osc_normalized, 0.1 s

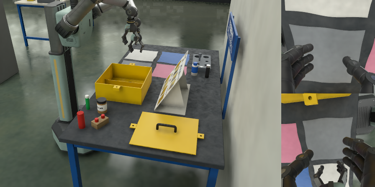R 497 -25 246, 0 -1 -100, -100 5 0, 59, tips 0 -39 145, 23 37 146, 0 37 146, -23 37 146. L 506 131 126, 0 1 -100, 100 -5 0, 59, tips 0 39 145, 23 -37 146, 0 -37 146, -23 -37 146. Base. Camera 969 -1943 912, -17 85 -49, 98 21 1

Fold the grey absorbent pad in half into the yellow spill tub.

[0.000, 0.001, -0.110, 0.000, 0.000, 0.000, 0.05, 0.000, 0.000, 0.000, 0.000, 0.000, 0.000, 0.000, 0.000, 0.000, 0.000, 0.000, 0.000, 0.001, 0.000, -0.046, 0.000, 0.000, 0.000, 0.06, 0.000, 0.000, 0.000, 0.000, 0.000, 0.000, 0.000, 0.000, 0.000, 0.000, 0.000, 0.000, 0.000, 0.000, 0.000]
